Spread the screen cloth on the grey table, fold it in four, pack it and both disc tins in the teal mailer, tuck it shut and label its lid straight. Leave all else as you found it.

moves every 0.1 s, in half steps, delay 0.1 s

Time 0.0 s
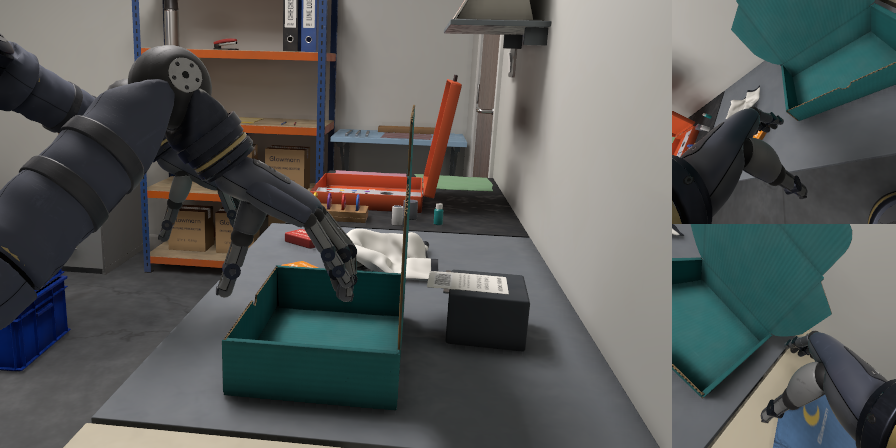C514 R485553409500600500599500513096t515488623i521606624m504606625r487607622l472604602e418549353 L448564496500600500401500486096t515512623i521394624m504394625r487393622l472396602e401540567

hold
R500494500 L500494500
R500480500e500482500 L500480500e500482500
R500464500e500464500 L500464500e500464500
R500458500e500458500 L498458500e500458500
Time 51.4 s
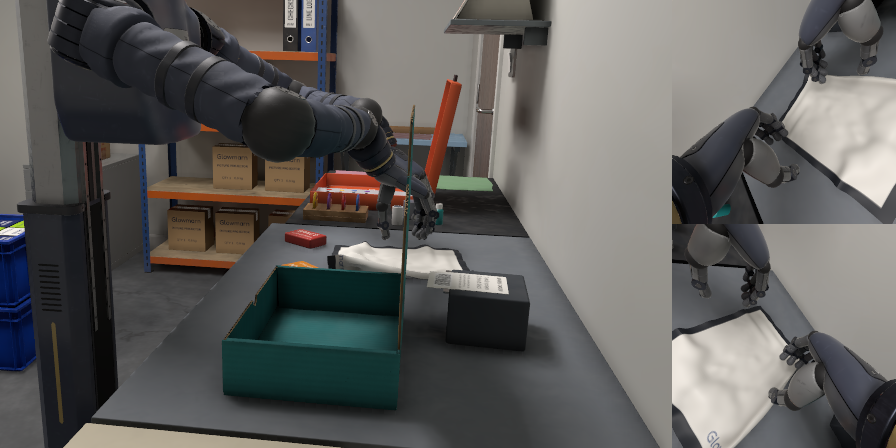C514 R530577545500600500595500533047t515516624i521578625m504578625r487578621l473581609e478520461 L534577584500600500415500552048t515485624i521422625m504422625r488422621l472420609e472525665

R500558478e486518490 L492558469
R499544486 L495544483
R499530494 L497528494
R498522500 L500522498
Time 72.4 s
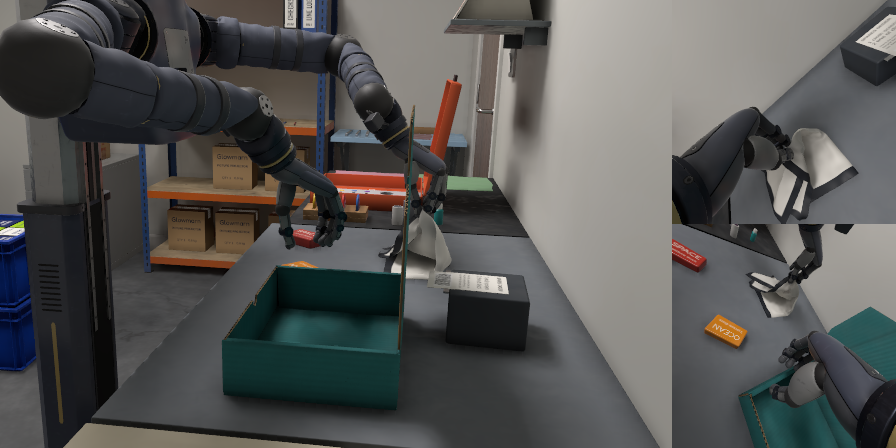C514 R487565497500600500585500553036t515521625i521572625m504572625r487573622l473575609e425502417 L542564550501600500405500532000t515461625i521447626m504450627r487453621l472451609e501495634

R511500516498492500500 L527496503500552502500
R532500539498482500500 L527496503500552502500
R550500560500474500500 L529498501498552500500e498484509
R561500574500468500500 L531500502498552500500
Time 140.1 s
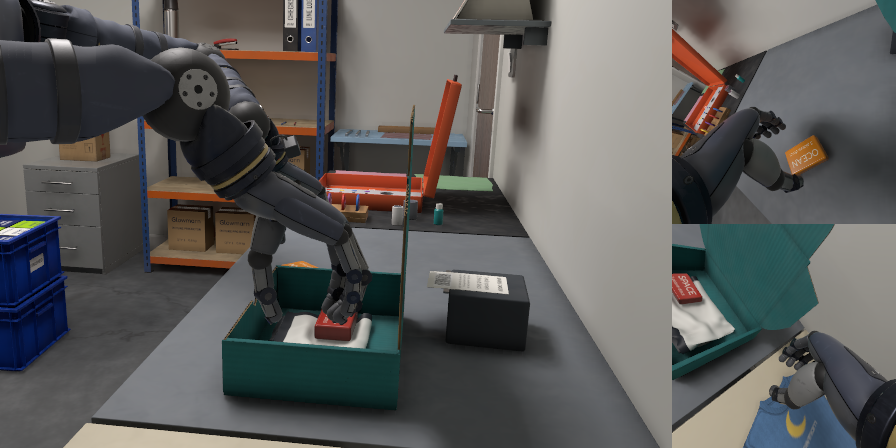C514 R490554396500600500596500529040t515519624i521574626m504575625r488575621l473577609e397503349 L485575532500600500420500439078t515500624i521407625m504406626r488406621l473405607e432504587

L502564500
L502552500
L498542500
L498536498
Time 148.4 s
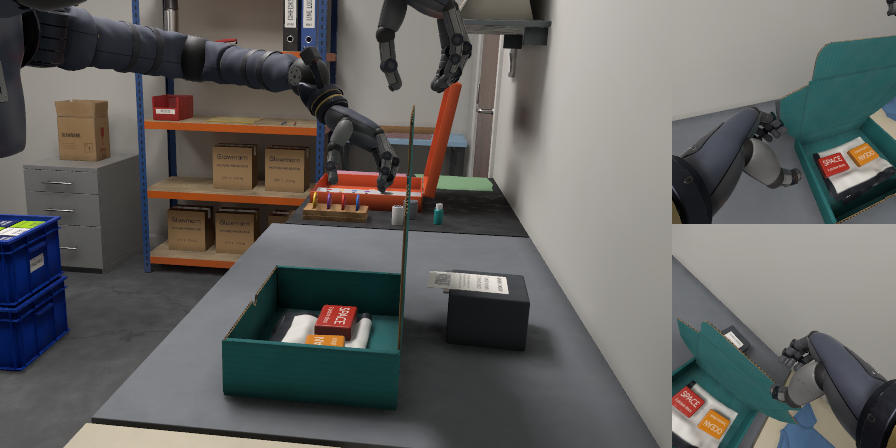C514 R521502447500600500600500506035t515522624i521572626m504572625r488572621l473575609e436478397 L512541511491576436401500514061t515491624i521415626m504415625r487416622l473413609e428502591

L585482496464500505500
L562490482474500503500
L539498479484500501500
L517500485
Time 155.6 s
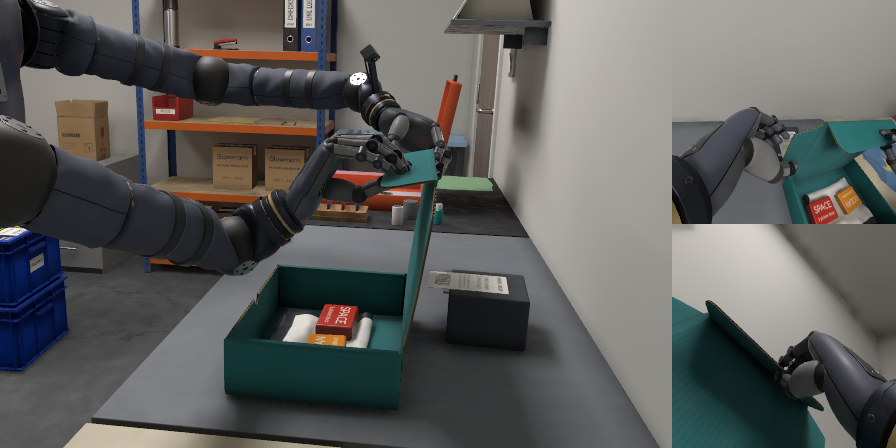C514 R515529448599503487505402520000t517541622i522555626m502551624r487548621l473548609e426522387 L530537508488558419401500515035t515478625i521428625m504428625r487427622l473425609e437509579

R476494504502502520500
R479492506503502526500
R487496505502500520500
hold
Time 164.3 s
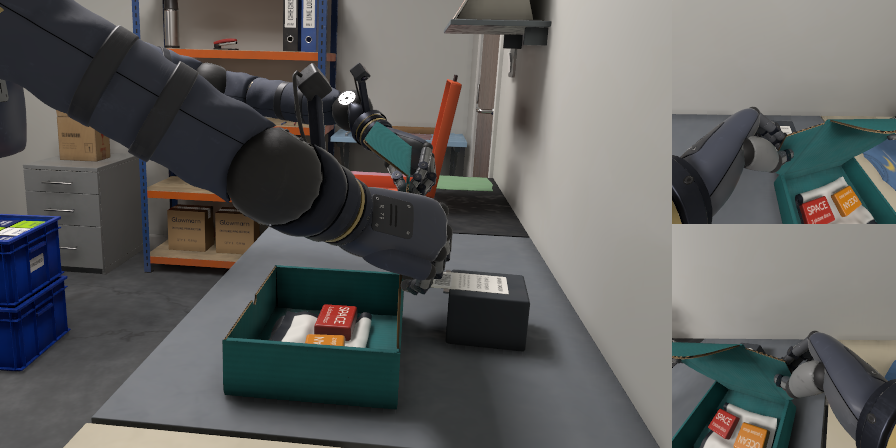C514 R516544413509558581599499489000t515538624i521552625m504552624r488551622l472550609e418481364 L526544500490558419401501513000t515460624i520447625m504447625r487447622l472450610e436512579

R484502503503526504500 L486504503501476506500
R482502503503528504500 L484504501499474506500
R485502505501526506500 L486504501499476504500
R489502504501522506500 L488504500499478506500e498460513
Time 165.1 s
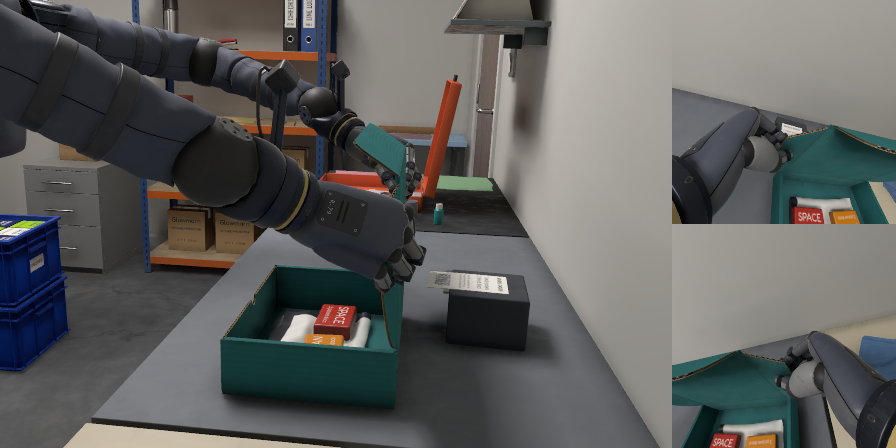C514 R512544414534557575590505456000t514538624i521550625m504553624r487554622l472550609e408485355 L522544500514558419402495480000t515460624i521447625m504446625r487445622l472450610e432503587

R488502514505528505500e492528491 L486504490495470505500
R489502516505528505500e499524496 L486504488495470505500
R489502518505528505500e503524504 L485502486495470507500e499528494
R490502520507530505500e505532505 L487502486495470507500
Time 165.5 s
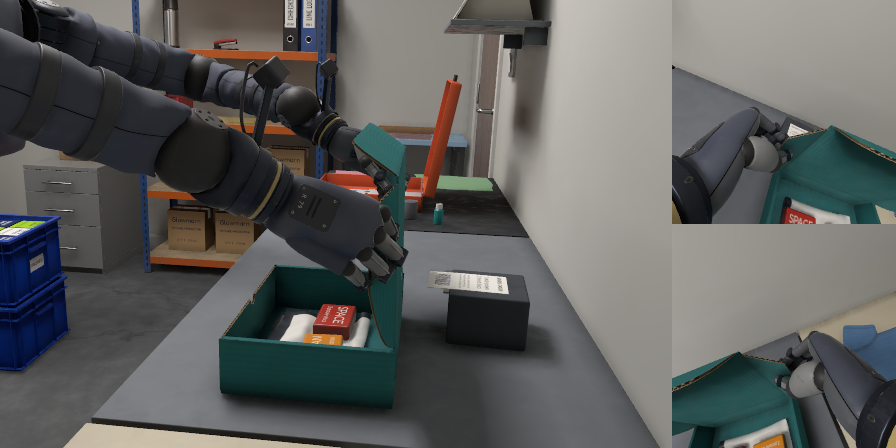C514 R509544415548557567578509438000t514538624i522550625m504553625r487554622l473550609e406491354 L519544499530556423409491459000t515460624i521447625m504446625r487445622l472450610e431510586

R492502522507530505500e510538510 L489502484495470505500
R492502522507528503500e512534512 L489504484495470505500
R492502524507528503500t503515495e517534517 L488504482495470505500
R494502523507528503500e521540523 L488504482495470505500
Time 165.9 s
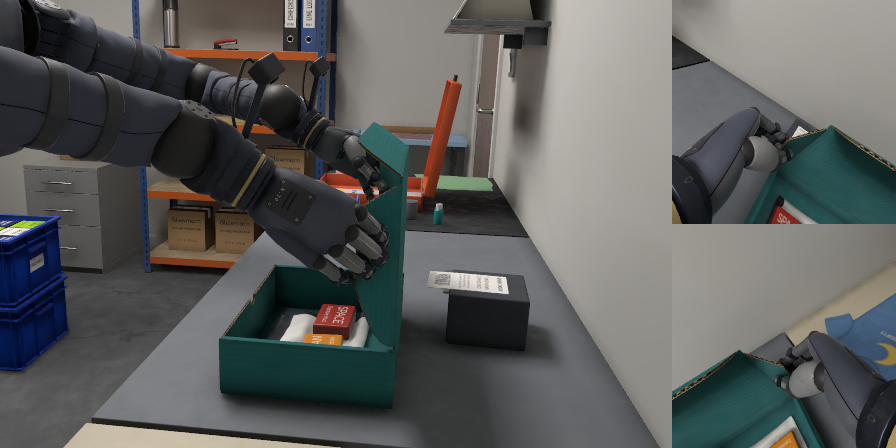C514 R508544417559556558563513424000t515538624i522551625m504553624r487552622l473550609e407496355 L518544497543555429420488442000t515460624i521447625m504446625r487445622l472450610e432514583

R496502523507528503500e521544527 L490504481493470505500
R497500525506528501500e524540530 L492504481493470505500
R497500525506530501500e527540536 L492502481495470505500
R499502525508530500500t502515494i498491496r501496498e526544540 L492502481494470503500e519530452
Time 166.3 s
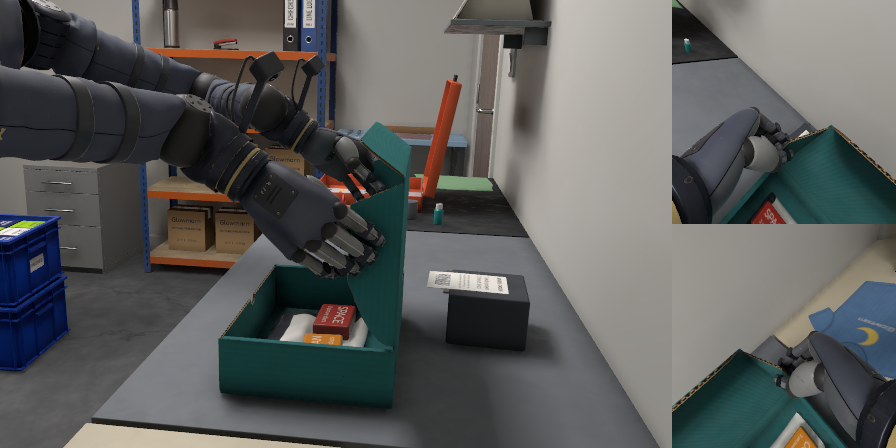C514 R506544420571555544542517411000t515538624i522552625m504552624r487551621l473550609e413507361 L516544495559554440437483424000t515460624i521447625m504446625r488446621l472450610e437519574

R500502524508528500500e524546542 L494504479493470503500r500502499e512542445
R500502524506528499500e525544546 L494504479493470503500e509546439
R501502526506528499500e526544552 L496504478494470501500e509546437
R503502526508528499500e525546556 L496504478494470501500e506544434
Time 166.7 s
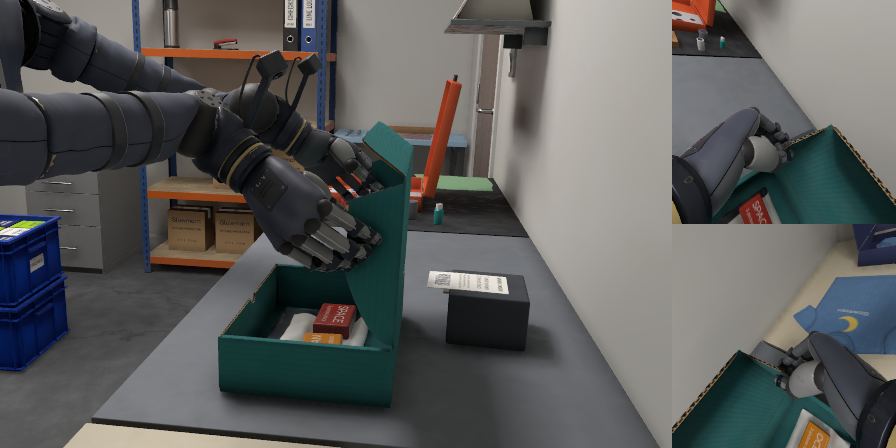C514 R506544422579553531523520405000t515538624i520552625m504553624r488552621l473550609e416514368 L515544492569553451454479414000t515460624i521447625m504446625r487446621l472450610e439525565

R498504523507522495500e510546545 L493506483491478498500e494544448
R487510519504510487500e490546522 L482512489492492491500e478548478
R478512514503500481500e477550506 L473514495495500485500e467550496
R476514513502498479500e470550502 L471516497495502483500e462550501
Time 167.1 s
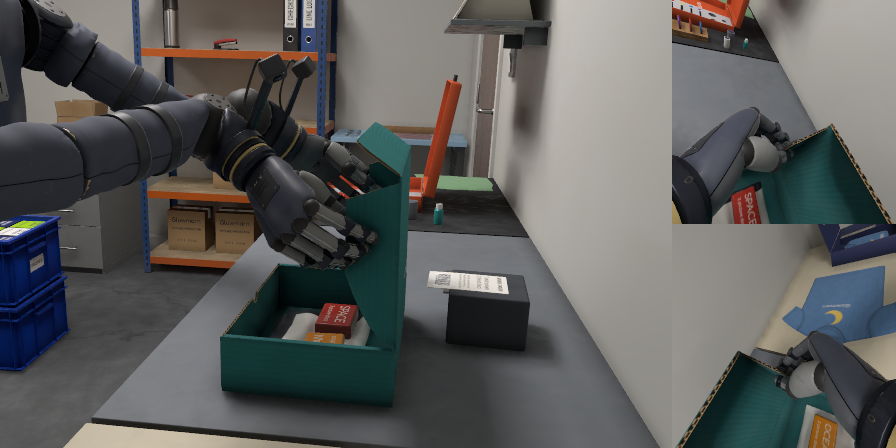C514 R504545425586548518508522403000t515538624i520552625m504553624r488552621l473550609e417526376 L512545490579547461467478408000t515460624i521446626m504445625r487445621l472450610e435537556

R478516512500496480500e468550502 L475518497495502483500e460548501
R478518512500496480500i500492497m500495498r500496498e466548504 L475520497495502483500e457546500
R478520510503498481500e464546505 L475520497495502483500e455544500
R480522512503498481500e463548507 L475522497495502483500e453542499
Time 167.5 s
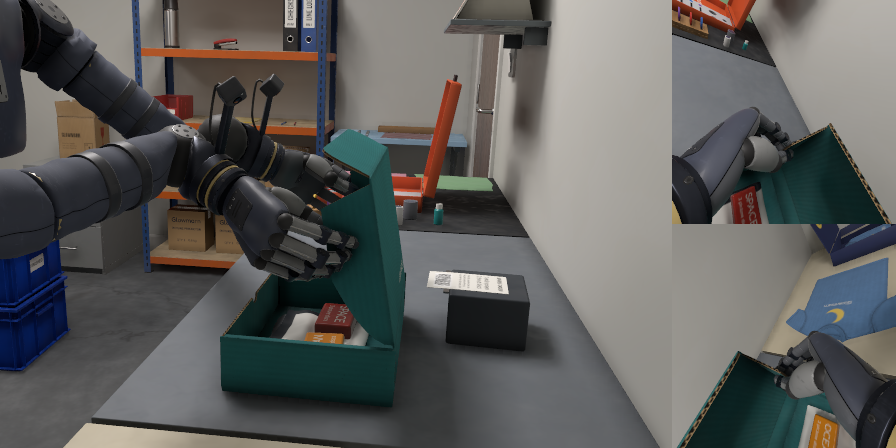C514 R499547426592535518512519403000t515538624i521552625m504553625r487553621l472550609e409536376 L507547491585534460465481408000t515460624i521446626m504444625r487445621l472450610e426547557

R480524512500496480500e456554512 L477524496495502483500e451542499
R480526512500496480500e448560516 L477524496495502483500e449540497
R482526512501496482500e443562523 L477526496495504483500e448538495
R482528512501496482500e438562528 L479526496497504484500e448536495
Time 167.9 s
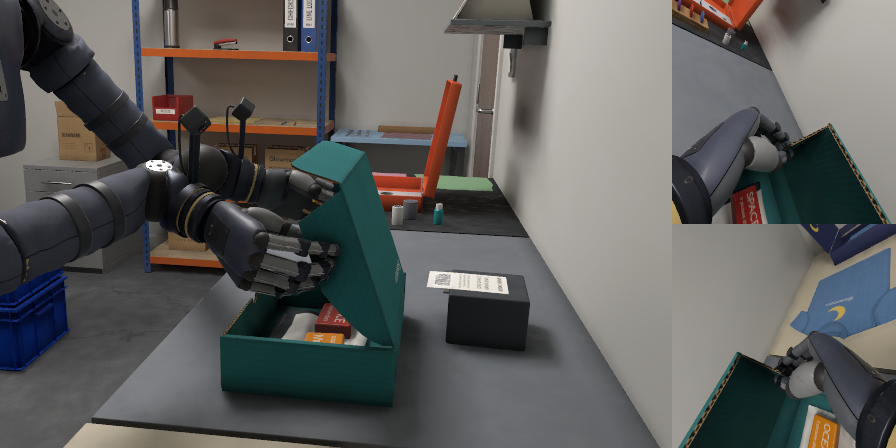C514 R495550426596522517514516402000t515537624i521551625m504553625r487553621l472550609e402545378 L503550492589522459462484409000t515460624i521446626m504444626r487445622l472450610e418553557

R483528509499496484500e443550523 L481526497499504486500e455528496
R487526505494494491500e461528509 L486522501504504491500e464518503
R488524502489494496500e473514499 L488520502509506494500e473512507
R490524500489494496500e477510496 L491520504511506494500e475510509
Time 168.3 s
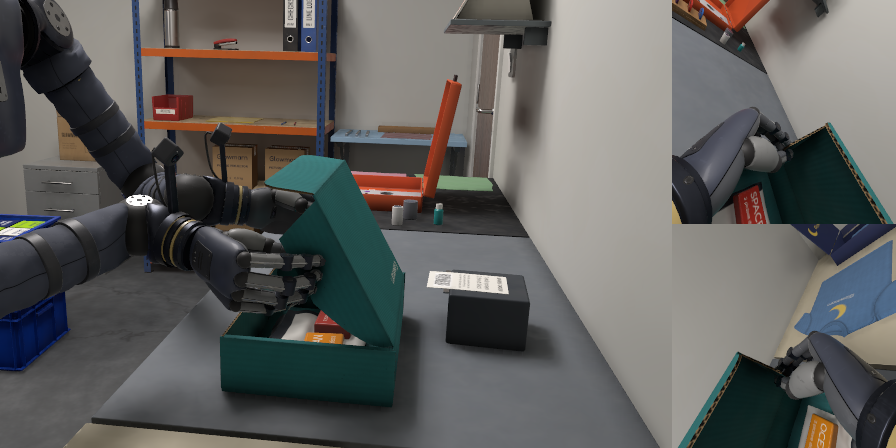C514 R491554426598511518517510402000t515538624i521551625m504553625r487553621l472550609e390555382 L499554492590511458459490409000t515460624i521445626m504444626r487445622l472450610e408559558

R490524500489494496500e477510496 L491520506511504494500e477508506
R490524500487494496500e477510498 L493520505511502494500e479508506
R494520499489496498500e484508501 L494516503509502496500e482506503
R498514500 L498510500506502499500t504484494i499511496m500506497r500501500
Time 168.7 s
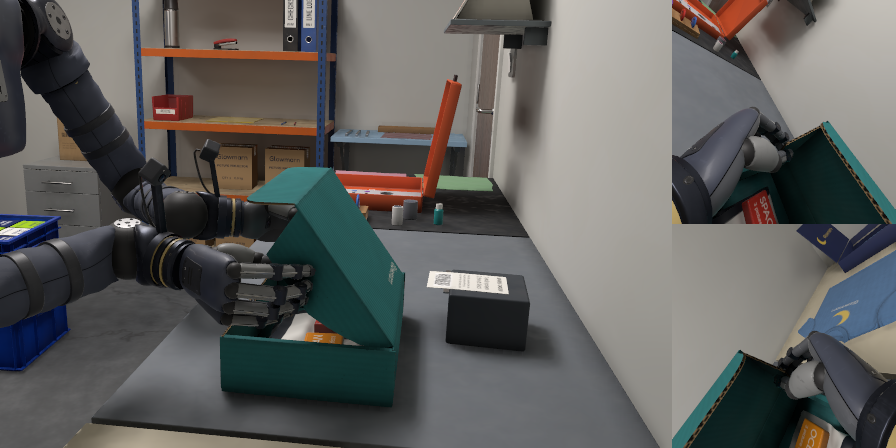C514 R488557426598509520520501402000t516538624i521551625m504553625r487552621l472550609e386557382 L497557494590509457457500410000t515459624i521446626m504445625r487446621l472450610e404561559

R500510502498498500500
hold
hold
R501508504t500508498i499496499m500498499r500499499
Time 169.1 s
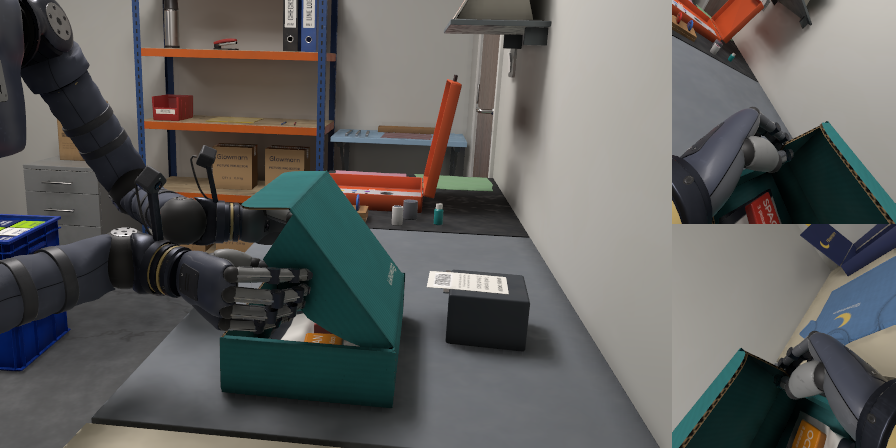C514 R488557425598508520520498402000t516538624i521551625m504552624r487551621l472550609e385557382 L496558494590508456456502410000t515460624i521446626m504445625r487446622l472450610e403561559

R499508504t499500500i500499500m500500501r500501500e489510508
Rt500498500i500501500m500502500r500502500l500502500e482514514
R497508505t500497500i500503500m500503500r500503500l500503500
Rt500497499i500504499m500504499r500504500l500505500e488510510
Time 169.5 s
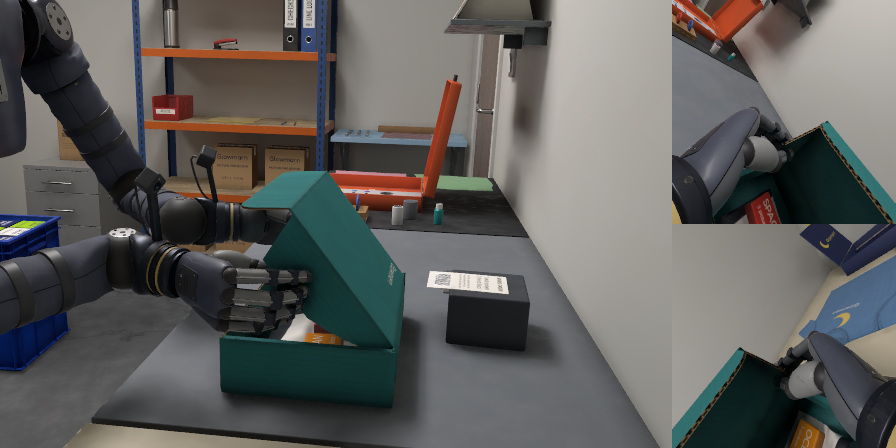C514 R487558426598509520520498402004t516535624i521554626m504555625r487553621l473552609e383559383 L496558494590508456456502410000t515460624i521446626m504445625r487446622l472450610e403561559

R493502503t500493500i500513501m500509500r500509500l500512500e480514512
R468500504t499485500i500523500m500514500r500518501l498519500e458520514
R446496496498498502500t499478501i500525499m500518501r500521501l499525501e436520506
R447480465492488512500t499474500i500523499m500520501r500524501l500528499
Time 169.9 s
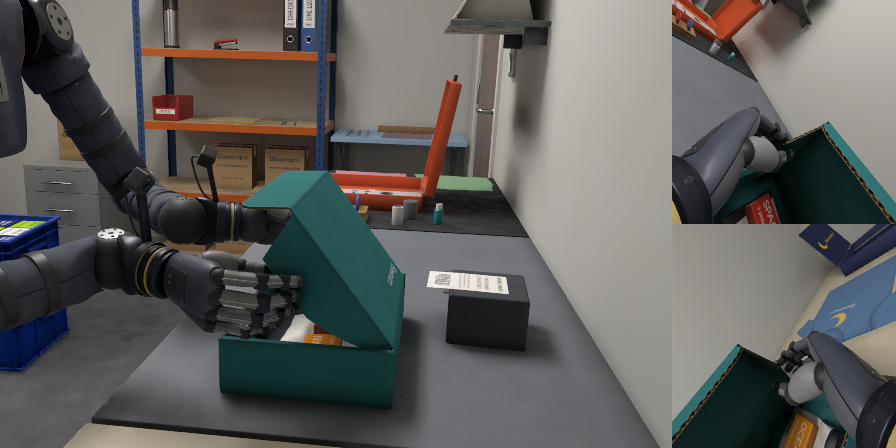C514 R482558426597510521521498402029t515525624i521572626m504566625r487567621l472567609e378562385 L496558494590508456456502410000t515460624i521447626m504446625r487446622l472450610e403561559

R461462434484478523500t500480500i500517500m500522501r501517501l499521498
R480448426479472530500i500509500m500517500r500515500l501512498
R494440436478468535500t500496500r500508499e501392378
R506436466476464537500e528388399
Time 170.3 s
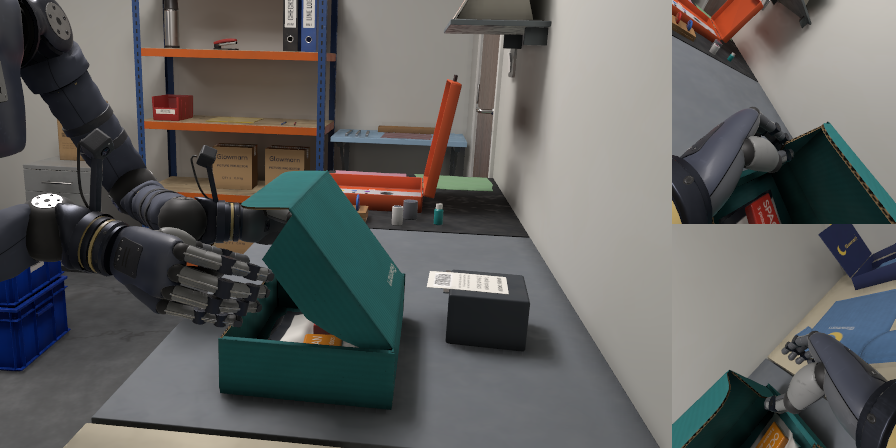C514 R475548412586535536542491409076t515501625i521592626m504592626r487592622l472594608e368546361 L496558494590509456456502410000t515460624i521447626m504446625r487446622l472450610e403561559

R513436493475464539500e546400430
R516436507475464539500
R518438511473462540500
R520442519473462540500
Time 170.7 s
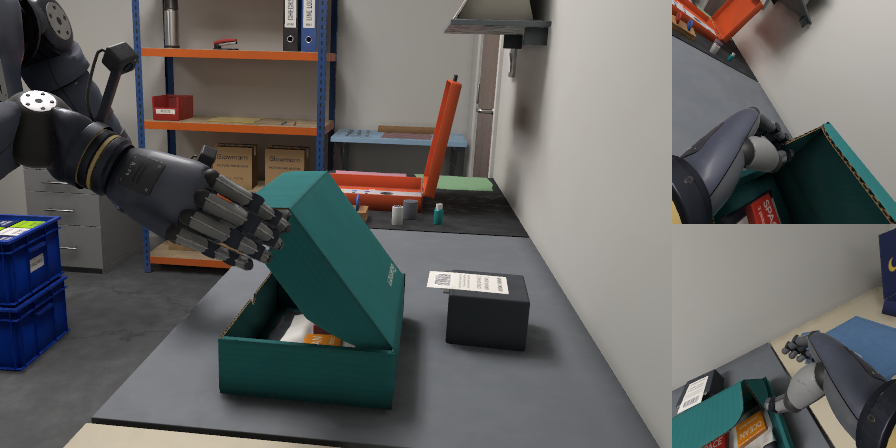C514 R477537412563562547564491424076t515501625i521592625m504593626r487593621l472594608e376530351 L496558494590509456456502410000t516460624i521447626m504446625r487446622l472450610e403561559

R522450529475462539500
R528466554475462541500
R532478575475462539500
R535488589475462539500e622460573
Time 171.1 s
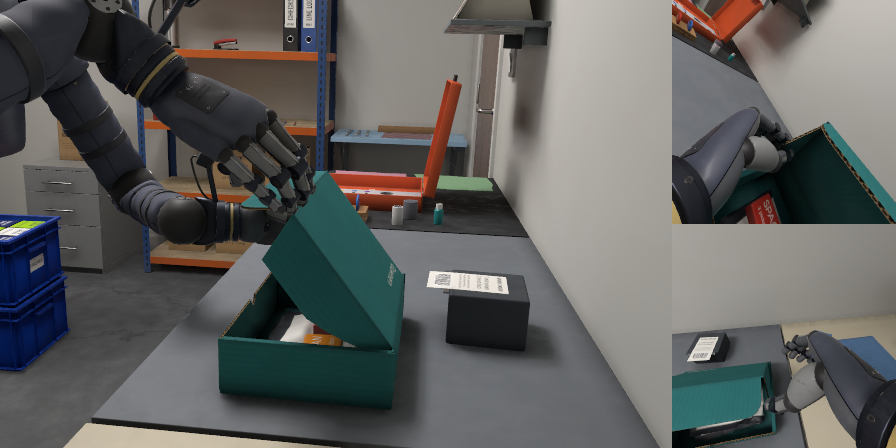C514 R481528421527585546585502447076t515501625i521592625m504593626r487593621l472594608e395519353 L496558494590509456456502410000t516460624i521447626m504446625r487446622l472450610e403561559

R538492593473464540500e617446584
R538492593472464538500e608444598
R536494595474464537500
R536496595474464537500
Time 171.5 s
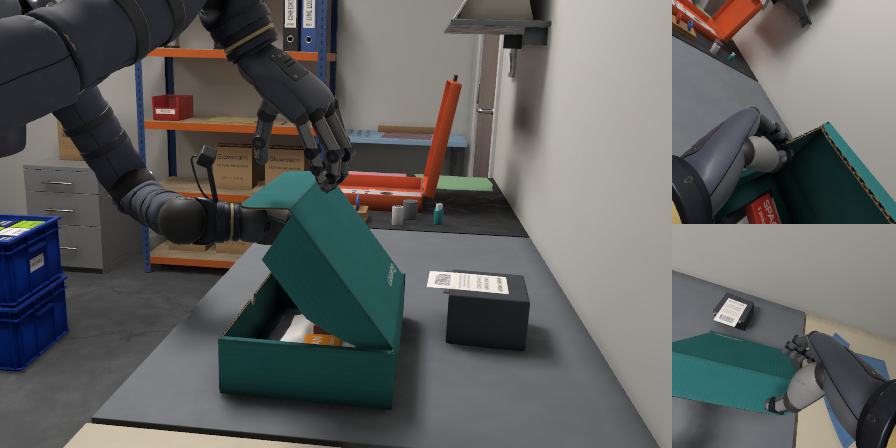C514 R488527444483595527593524473076t515501625i521592625m504593626r487593621l472594608e427506378 L496558494590509456456502410000t516460624i521447626m504446625r487446622l472450610e403561559

R533500589474464535500
R520514572481472528500e541456600 Lt502484494
R505530550487482519500e520472561
R494542521494492509500e506496523
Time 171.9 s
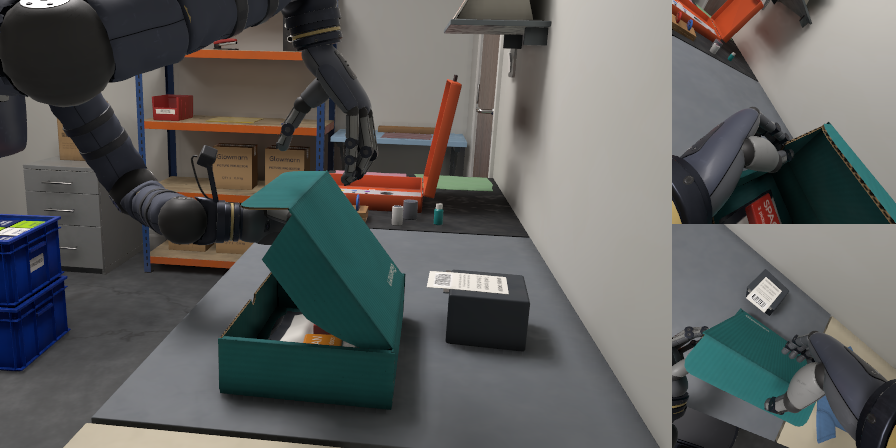C514 R492529459458591506590542489076t515501625i521592625m504593626r487593621l472594608e437496401 L496558494589509456456502410000t516460624i521447625m504446625r487446622l472450610e403561559

R487546507
R486544501
R486538501
R492522500
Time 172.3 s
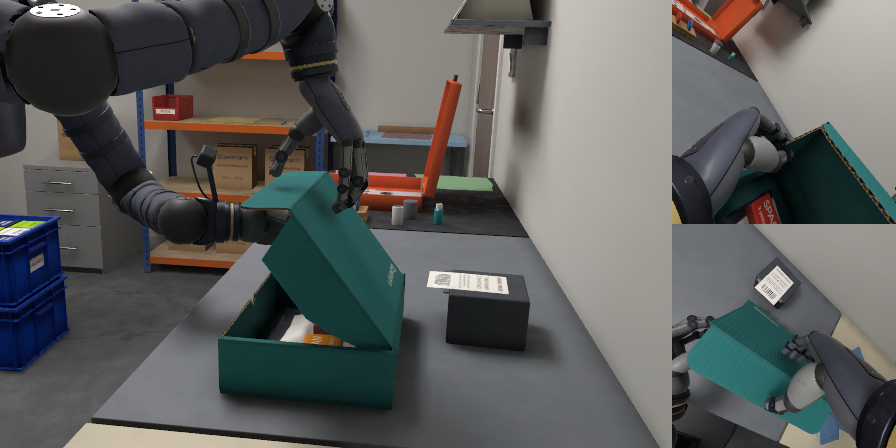C514 R489539460457590505589543489076t515501625i521592625m504593626r487593621l472594608e436501399 L496558494590509456456502410000t515460624i521447625m504446625r487446622l472450610e403561559

hold
Rm500499500
hold
R500504500500500500500t500503500i500496500m500496500r500495500l500492502
R500506500499500492500t500511500i500488500m500488500r500487500l500485502
R498508500499500484500i500488500m500488500r500487500l500487501
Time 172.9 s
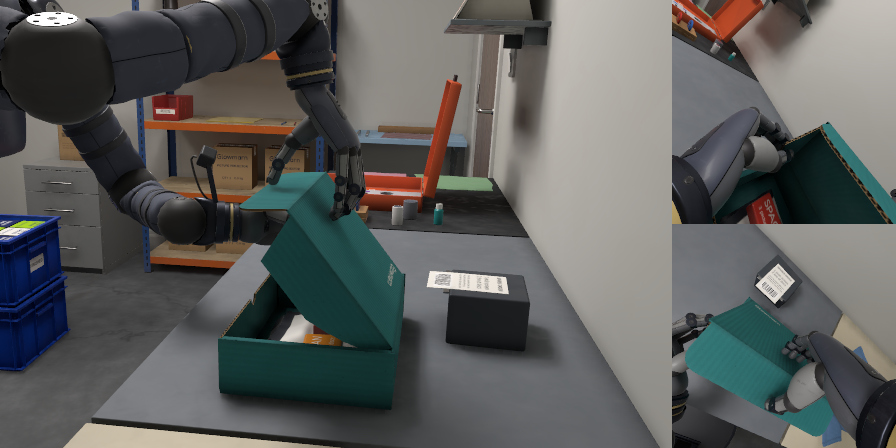C514 R489539460458590505590543489075t515502625i521591625m504593625r487592621l472592608e436501399 L496558494590509456456502410000t515460624i521447625m504446625r487446622l472450610e403561559

R498510500498500478500t500510500i500488500m500488500r500490500l500496500
R498514500497500474500t500510500i500495500m500493500l500499500
R496516501497500472500t501506500m500500499r500499500l500501500
R496516501496500470500t501506500r500501500 Lm500504499
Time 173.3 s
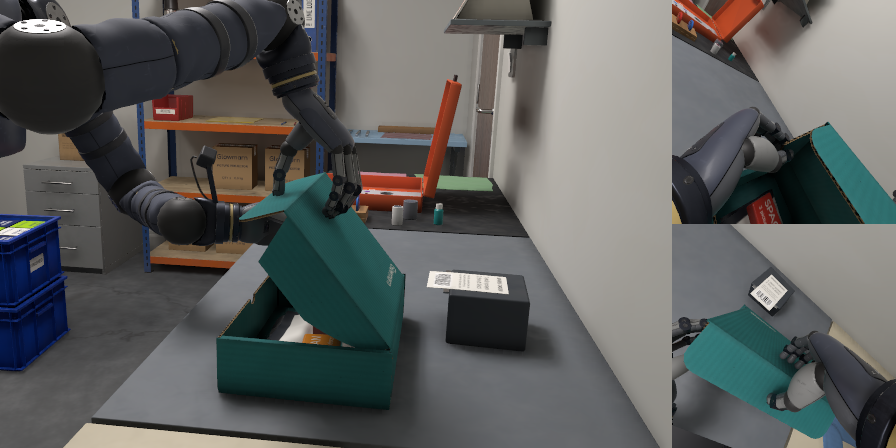C514 R489542460476597503596524488056t515510625i521580625m504582626r487578621l472580610e434504393 L496558494590509456456502410000t515460624i521447625m504446625r487446622l472450610e403561559

R498516500497500474500t501504500m500502500
R500516500498500478500
R500516500499500482500
R500512500497500486500
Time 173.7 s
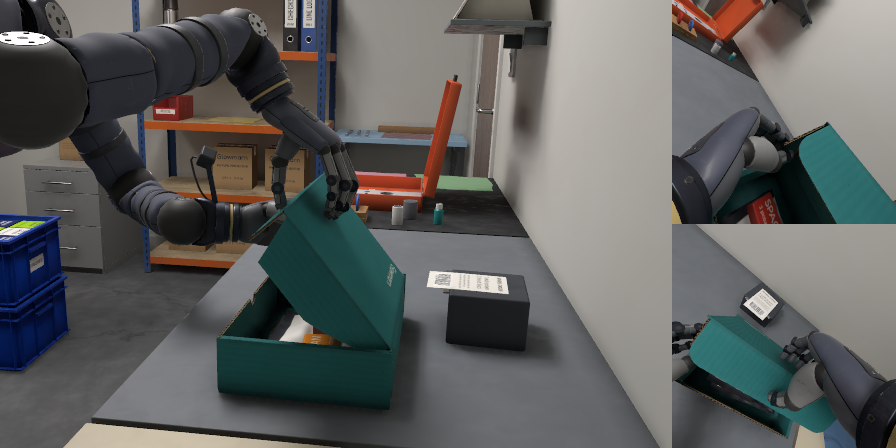C514 R489543460493600501599507488054t515512625i521579625m504584625r487579621l473580609e433506390 L496558494590509457456502410000t515460624i521447625m503446626r487447622l472450610e403561559

Lm501504498r501502499
R502508500
hold
hold
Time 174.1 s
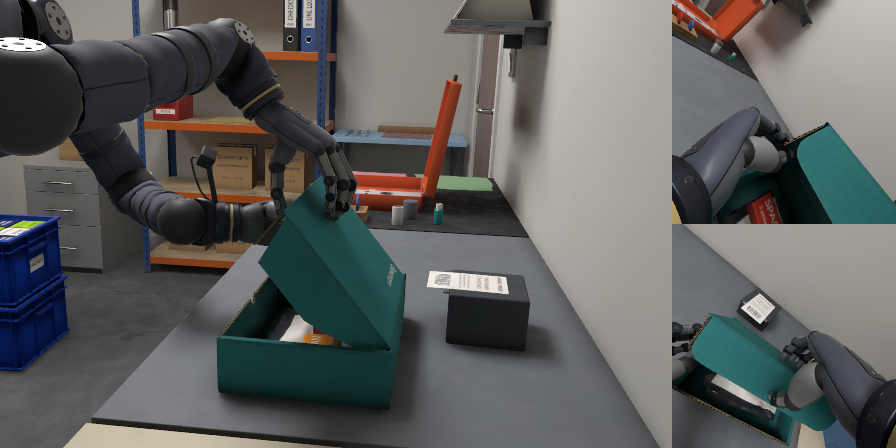C514 R489544460499600500599501488054t515512625i521580625m504584625r487579621l473580609e432507390 L496559494590509457456502410000t515460624i521447625m504446625r488447621l472450610e403561559

hold
R500512498499500494500 L500500500t501491497i500505498m500502499r500501500
R498516498500500488500 Lt501500500i500501500m500501500r499500500e489508494
R498516498500500488500t500502500e497504494 L498500500t500501500i500498500m500498500r500498500l500498500
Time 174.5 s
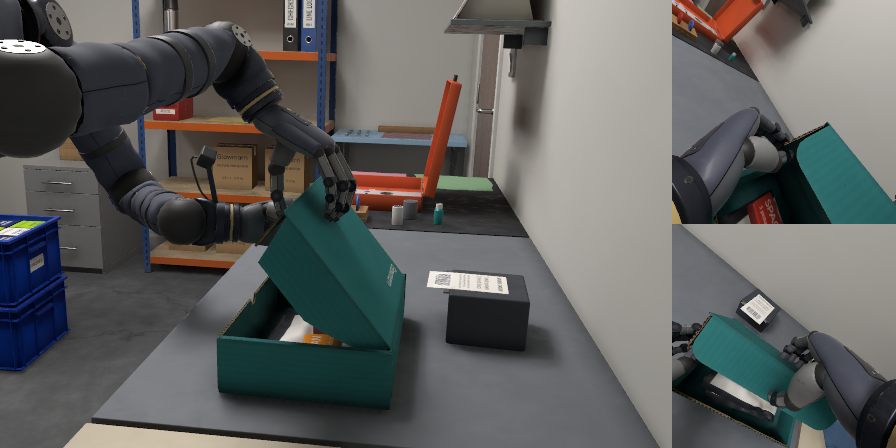C514 R489545460504600500599496488055t515512625i521580625m504584625r487579621l473580609e431508389 L496559494590510457456502410000t515462625i521447625m504446626r488447621l472450610e402562559

R498516500498500490500 Lt500502500i500497500m500497500r500497500l500497500e482510491
L498500500t500503500i500496500m500496500r501495500l500495500
L492502501t501507500i500492500m500492500r500492500l499489500e478510492
L470502504t501512500i500487500m500487500r500491500l500485500e460514495
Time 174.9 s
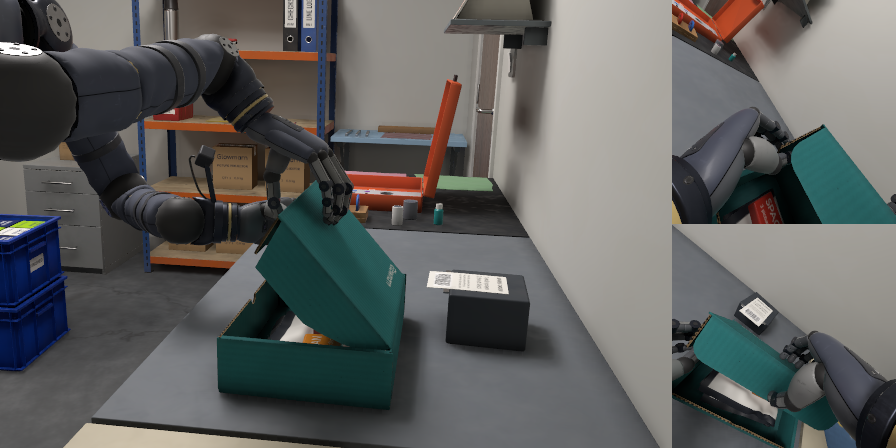C514 R489546460508600499599492488055t515511625i521579625m504584625r487579621l473580609e431508388 L495558494590509456456502410007t514465625i521443626m504442626r488443621l472445610e399563558

L449500510502502502500i500489500r500490500
R502504498 L453490529514510499500m500494500r500492500l500492500
L468484549528520499500l501495500
L489478561538528499500
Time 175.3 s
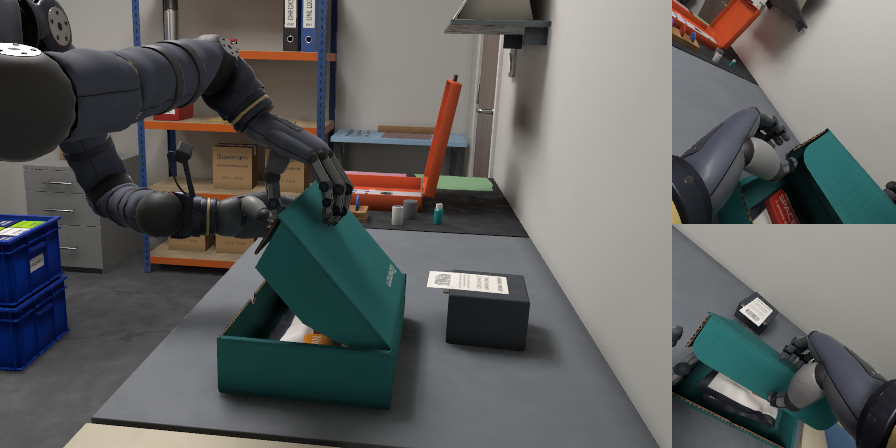C514 R489547460508600499599492488055t515511625i521580625m504584625r487579621l473580609e431508388 L485557500586515451449512415030t515475625i521431626m504431626r488431621l472430610e390561569

L506474566542532498500e509412624
L513474567544532498500e514394619
R502506498500502498500 L514474563545532500500
R494514499498502490500 L512480544545534500500
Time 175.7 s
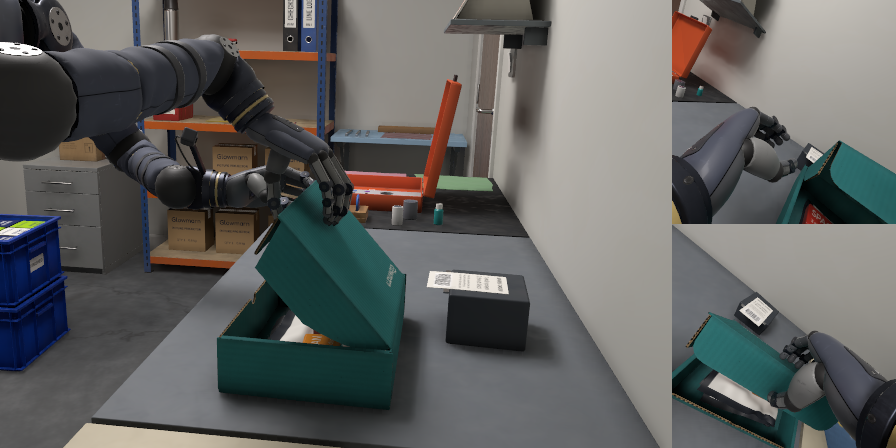C514 R489547460508600499599492488056t515511625i521579625m504584625r487579621l473580609e431508388 L487551514572533439431538438030t515476625i521431626m504431626r488430621l473429610e393539595

R486522499499500484500 L511486526547534499500
R482526499499500482500 L510488521547532499500
R484528499496500480500 L510490519544532498500
R484530501496500480500t500507500i499495500m500495500r500498500l500498500 L509492517544534498500
